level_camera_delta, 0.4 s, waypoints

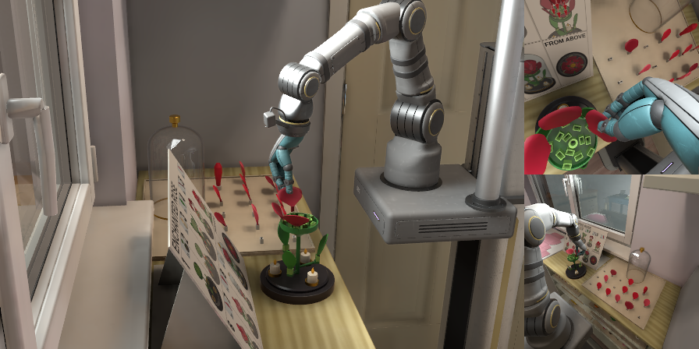R 57 519 1228, 22 85 -47, -44 52 73, 0, tips 13 35 104, 17 45 105, 3 43 106. Base. Camera 711, 0 37 93, 100 -1 0

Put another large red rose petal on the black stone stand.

R501513498500501500500t500513495i500492497m501494497 B500500500
